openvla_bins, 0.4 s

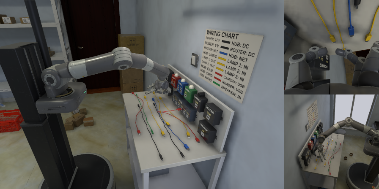R 168 -14 1367, 7 55 83, -98 -13 17, 22, tips 0 -24 158, 30 124 158, 0 22 160, -30 123 159. Camera 671, -1 -89 -45

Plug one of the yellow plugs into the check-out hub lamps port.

128 138 134 128 128 128 38 128 128 128 128 128 128 128 128 128 128 128 128
